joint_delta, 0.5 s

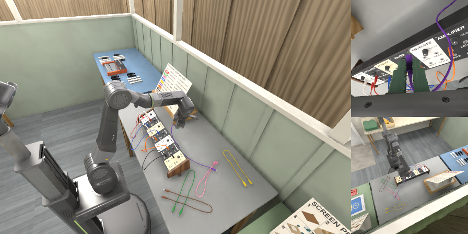R joints -4 32 71 20 79 -152, 576 50 234, -4 34 -94, -49 -83 -28, 9. Torso joints 461. Base. Camera 164 -660 1012, 37 66 -65, 88 -47 2

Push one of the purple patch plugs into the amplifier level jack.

R585490613491577384491 B500500500
